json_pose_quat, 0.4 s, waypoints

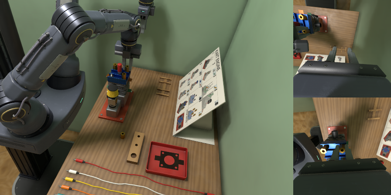R 359 198 1018, 0 0 -100, 100 2 0, 17. L 389 378 1135, 0 0 -100, 0 100 0, 36. Base. Camera 543 -636 1623, -7 73 -68, 98 18 10
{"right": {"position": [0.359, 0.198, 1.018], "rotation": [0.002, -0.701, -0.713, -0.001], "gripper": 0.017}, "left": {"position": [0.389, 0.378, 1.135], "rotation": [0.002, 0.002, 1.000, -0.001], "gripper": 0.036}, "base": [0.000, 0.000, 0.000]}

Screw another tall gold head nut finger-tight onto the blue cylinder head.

{"right": {"position": [0.360, 0.198, 1.019], "rotation": [-0.001, -0.699, -0.715, 0.000], "gripper": 0.030}}
